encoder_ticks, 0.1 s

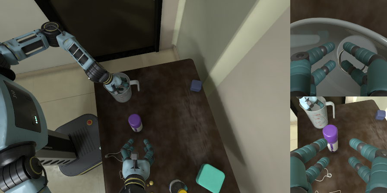R joints -2 72 31 108 -65 86 -131, 439 -340 288, 39 66 -64, 87 -50 1, 35, tips 19 -26 131, 19 25 131, -19 26 131, -19 -25 131. L joints 74 24 -85 102 -124 73 -101, 504 -21 75, 38 -24 -90, -93 -5 -38, 12, tips 19 15 131, 19 -14 131, -19 -13 131, -19 12 131. Torso joints 621. Camera 455 -403 922, 14 32 -94, 88 -48 -3
2030,2864,2406,3282,1313,3030,563,35,19,-26,131,19,25,131,-19,26,131,-19,-25,131,2887,2322,1085,3204,639,2876,904,12,19,15,131,19,-14,131,-19,-13,131,-19,12,131,621

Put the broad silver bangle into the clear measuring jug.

2030,2864,2406,3282,1313,3030,563,35,19,-26,131,19,26,131,-19,26,131,-19,-25,131,2889,2322,1086,3204,641,2878,903,11,19,14,131,19,-15,131,-19,-13,131,-19,12,131,621
